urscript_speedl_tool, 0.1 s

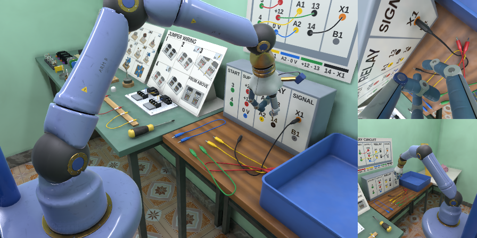R 267 409 760, 29 91 28, -69 40 -60, 29, tips 0 28 102, 17 9 147, -17 9 147. Base. Camera 582, -1 50 86, 100 2 0

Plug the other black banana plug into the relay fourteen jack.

speedl(in_tool([-0.176, 0.066, 0.083, 0.17, -0.18, -0.64]), a=5)
rq_move(204)
set_thumb([0.000, 0.000, 0.000])
set_index([0.000, 0.000, 0.000])
set_middle([0.000, 0.000, 0.000])
set_base([0.000, 0.000, 0.00])
